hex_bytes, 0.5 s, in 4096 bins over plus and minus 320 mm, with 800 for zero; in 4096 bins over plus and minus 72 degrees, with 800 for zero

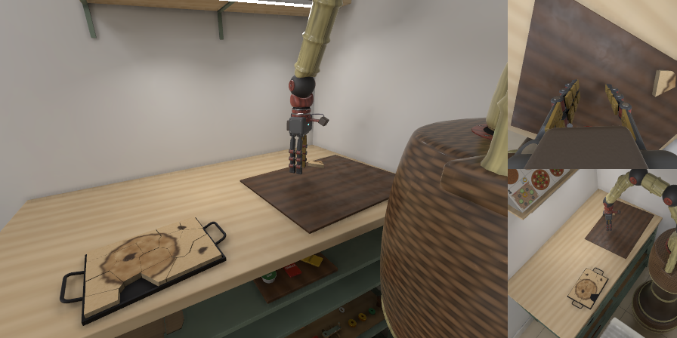R 153 314 827, -1 100 -1, 53 1 85, 56. Base. Camera 385, -2 36 93, 100 5 0

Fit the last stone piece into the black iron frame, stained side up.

7CCB0E8007F77FB7E6932800800800
